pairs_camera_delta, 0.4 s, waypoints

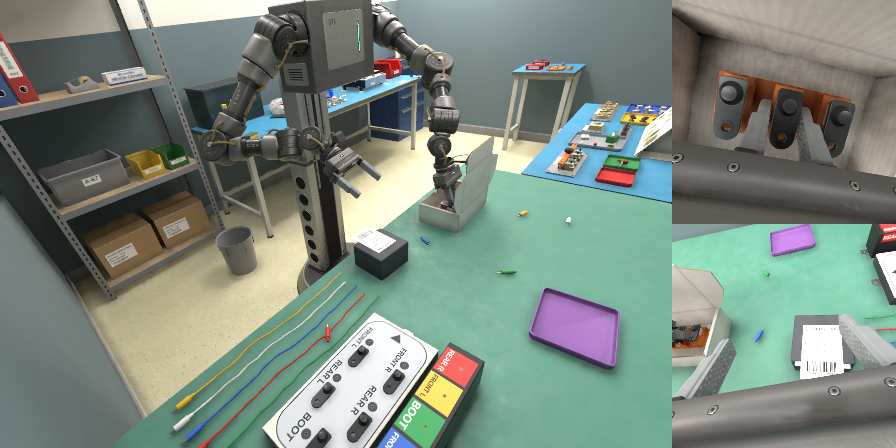R 89 -114 931, 75 64 -16, -57 50 -66, 110. L 418 -78 1141, 35 89 30, -67 46 -58, 28. Base. Camera 645, -11 -83 -54

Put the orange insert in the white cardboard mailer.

R: position x=+0 y=+0 z=+0 | L: position x=+3 y=+17 z=+10 rotation rx=-0.2 ry=+0.1 rz=-0.1 grip=-8 | base forward=+0 left=+0 turn_left=+0.0
